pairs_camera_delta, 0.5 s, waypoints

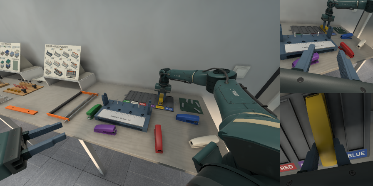R 165 44 725, -1 84 54, 96 15 -23, 30. L -257 122 296, 70 -24 67, 70 39 -60, 48. Base. Camera 1341, 0 -83 -55

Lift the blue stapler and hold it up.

R: rotation rx=+0.1 ry=+0.0 rz=+0.0 grip=+20 | L: position x=+0 y=+0 z=+0
